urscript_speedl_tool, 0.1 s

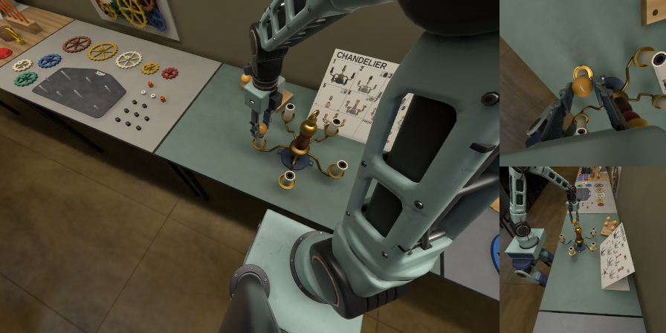R 38 501 390, 0 100 0, 68 0 73, 42. Base. Camera 683, 0 90 44, 100 0 0

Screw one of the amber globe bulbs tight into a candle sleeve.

speedl(in_tool([0.000, 0.000, 0.000, -0.02, 0.03, 2.04]), a=5)
rq_move(185)
set_base([0.000, 0.000, 0.00])
